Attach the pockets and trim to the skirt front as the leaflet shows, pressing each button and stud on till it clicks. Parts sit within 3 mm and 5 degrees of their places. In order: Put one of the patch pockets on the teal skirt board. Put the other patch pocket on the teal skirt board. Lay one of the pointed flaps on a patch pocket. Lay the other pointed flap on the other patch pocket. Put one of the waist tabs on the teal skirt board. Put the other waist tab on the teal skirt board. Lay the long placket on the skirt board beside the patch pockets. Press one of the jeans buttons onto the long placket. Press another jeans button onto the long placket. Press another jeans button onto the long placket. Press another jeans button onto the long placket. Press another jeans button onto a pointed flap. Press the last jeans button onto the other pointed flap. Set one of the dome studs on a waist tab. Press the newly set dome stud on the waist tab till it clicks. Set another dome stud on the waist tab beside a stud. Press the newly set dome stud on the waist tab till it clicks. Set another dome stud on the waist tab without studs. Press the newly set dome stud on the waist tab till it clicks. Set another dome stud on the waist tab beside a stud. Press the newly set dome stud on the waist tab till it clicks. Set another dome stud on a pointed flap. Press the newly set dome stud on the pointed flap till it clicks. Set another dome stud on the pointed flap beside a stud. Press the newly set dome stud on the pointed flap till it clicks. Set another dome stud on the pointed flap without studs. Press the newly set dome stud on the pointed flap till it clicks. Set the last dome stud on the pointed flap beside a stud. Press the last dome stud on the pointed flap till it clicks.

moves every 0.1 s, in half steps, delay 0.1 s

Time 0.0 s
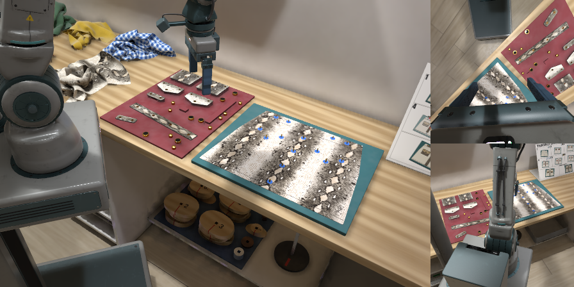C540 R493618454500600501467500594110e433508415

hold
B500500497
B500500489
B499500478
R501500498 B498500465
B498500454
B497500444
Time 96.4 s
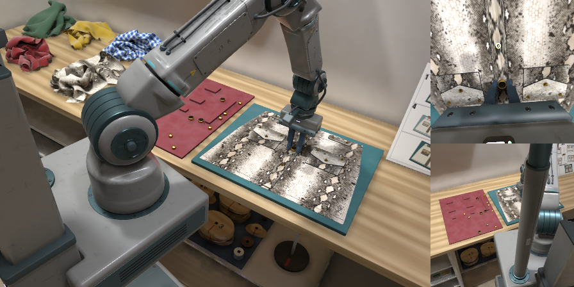C540 R564675460499600502415499553027e528547419

hold
R500498500
R491480500
R477460503
R445454508
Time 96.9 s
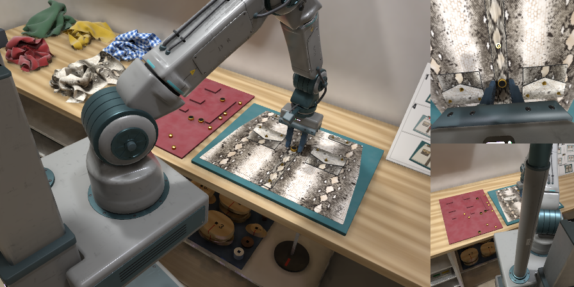C540 R564673460499600501415499553029e528545419

R414460511500500500505
R392474513
R385482513
R385490513
R385492513
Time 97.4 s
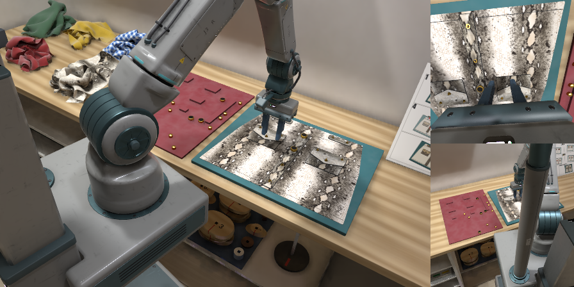C540 R543664463500600502415499553034e514534420

R385496513
R385496513
R385498513
R385500513
R384502515
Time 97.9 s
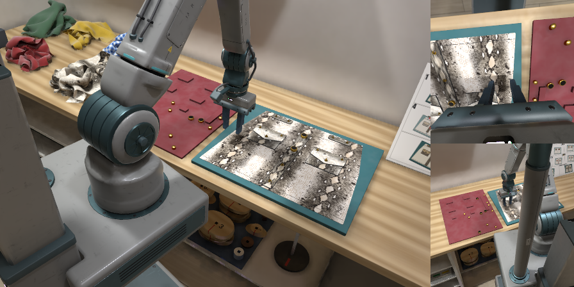C540 R514663466500600501415499553034e498527427

R384502515
R385504513
R385504513
R385506513
R386506516
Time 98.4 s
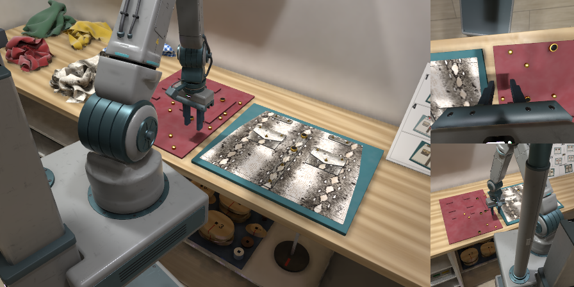C540 R484664469499600501415499553034e480525434

R389508514
R394508514
R407510510
R424508508
R449506506
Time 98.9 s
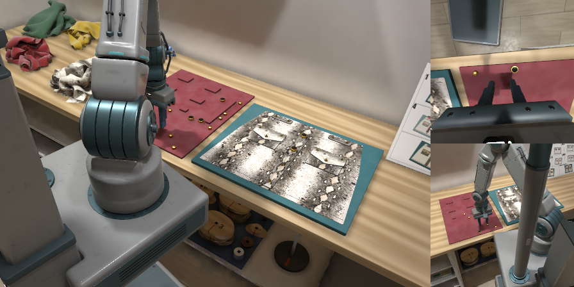C540 R459666472499600501415499553034e462526438

R468504505
hold
hold
R500500500
hold
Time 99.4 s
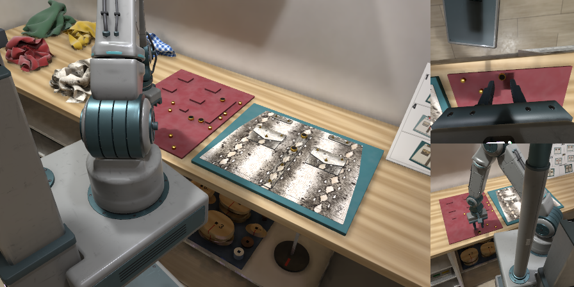C540 R449667473499600501415499553034e457527440

hold
R501516498
R501532498
R500542500
R502540501
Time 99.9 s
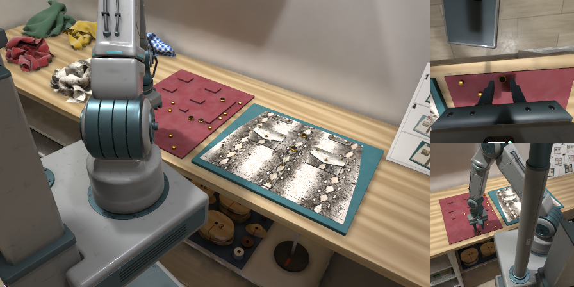C540 R449671473499600501415499553034e456529442

R500532500
R500522500
R500510500
hold
hold
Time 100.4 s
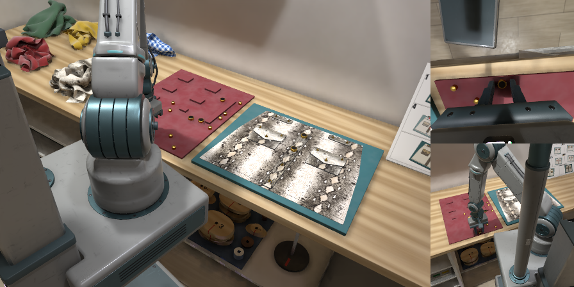C540 R449677473499600501415498553034e455535447

R500500500500500500466
hold
hold
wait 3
R505478498
R514456496
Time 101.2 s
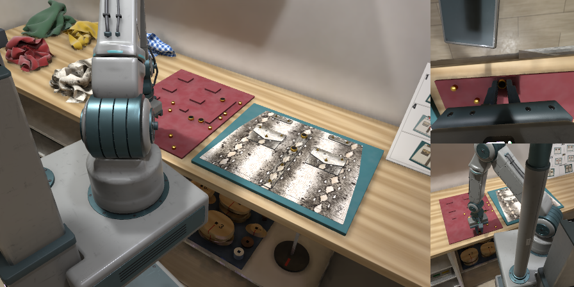C540 R449677473499600501415498553019e455535447

R541444489
R569448479
R594460472
R603472468
R605482467
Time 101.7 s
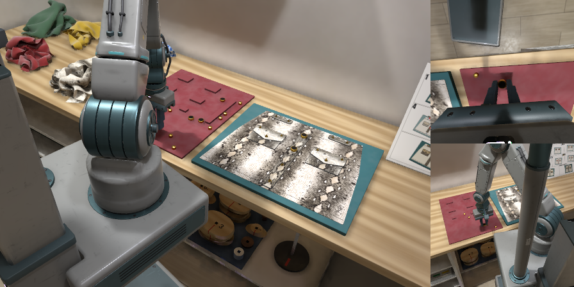C540 R462666470499600501415498553019e465525437

R607488468
R609492469
R609496469
R607498468
R607500468
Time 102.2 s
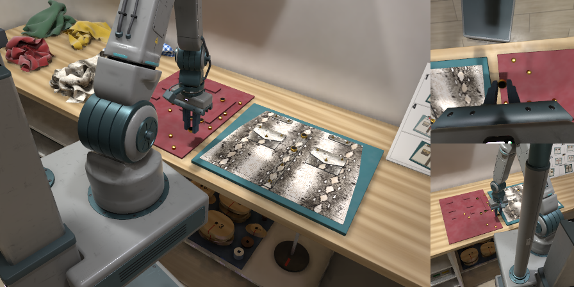C540 R489663462499600501415498553019e484523429

R609502469e575508464
R609502469e573510463
R609504469
R606504470
R606506470
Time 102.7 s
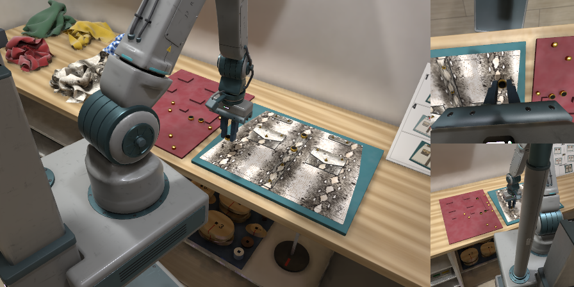C540 R516663454499600501415499553019e502525420

R607508468
R604510469
R598510472
R584508476
R568508481
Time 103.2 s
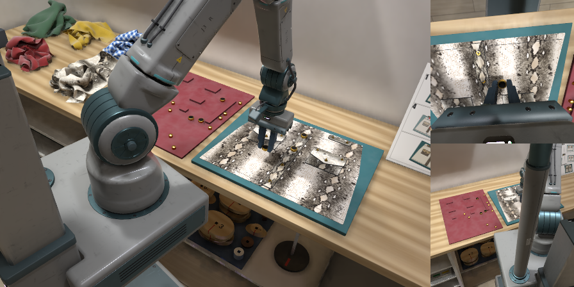C540 R543665447499600501415499553019e517530412

R546506487
R527504492
R514502496
hold
hold
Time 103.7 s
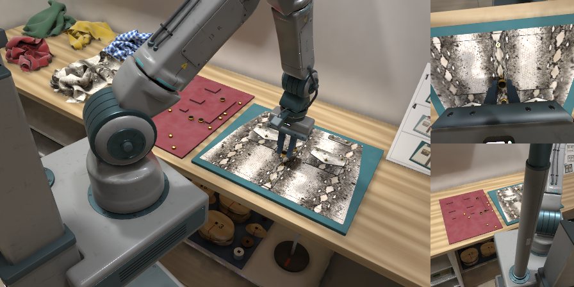C540 R554667444500600501415499553019e522534408

hold
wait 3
R499514497
R498530495
R497534496
R498526499
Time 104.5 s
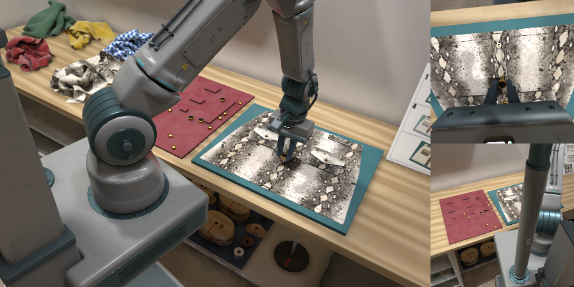C540 R554669443500600501415499553019e524536409

R498520499
R500518500
hold
R500504500
hold
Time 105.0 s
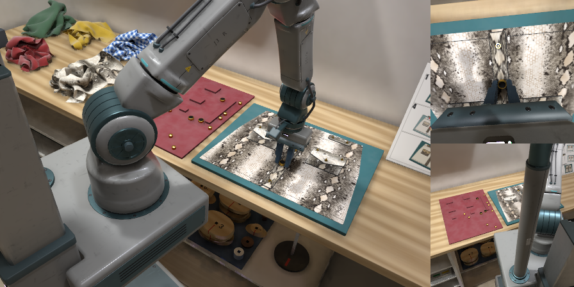C540 R554674443499600501415499553019e526539411

hold
R500504500
R500508500
R500510500
R500512500
R500512500
R500510500
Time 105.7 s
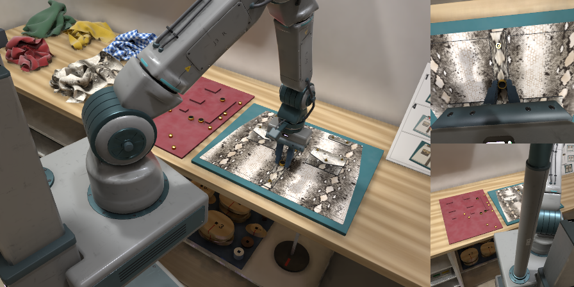C540 R554675443500600501415499553019e526539412

R500504500
R500498500
R500496500
hold
hold
R500496500500500500510
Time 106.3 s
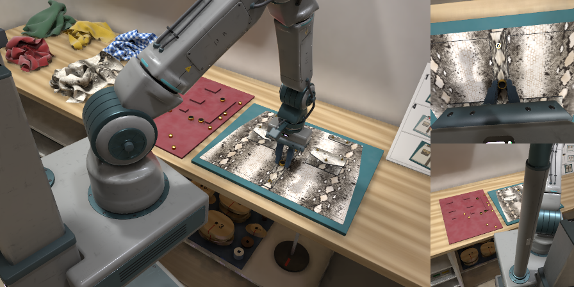C540 R554675443500600501415499553019e526539412

hold
hold
hold
R496488503
R492468507
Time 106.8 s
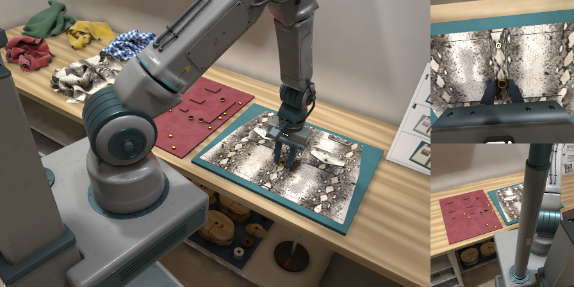C540 R554674443500600501415499553029e525539412

R475454520500504500500
R447454541500512500500
R425464561500516500505
R413476568500520500500
R411488569499522502500
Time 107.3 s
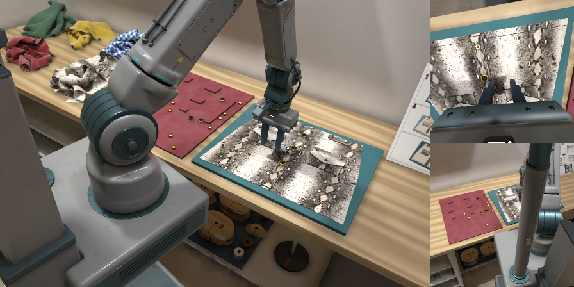C540 R542665453500600501420499560034e516531414

R410492571499522502500
R410496571500522500500
R411498569500522500500
R412502572502522501500
R412502572502522501500
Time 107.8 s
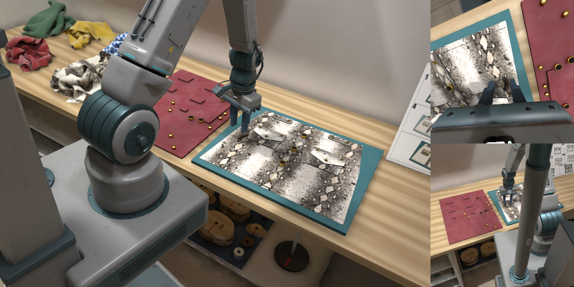C540 R519663470499600501433499574034e501529428

R410504571500522500500
R410506571500522500500
R412508570500520500500
R416510568500518500500
R425510561500514500500
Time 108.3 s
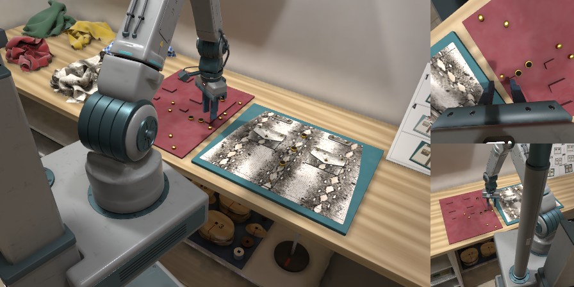C540 R497665488499600501448499585034e486532440

R437510552502510501500
R453508538
R468506524
R483504514500500500500
R493502505
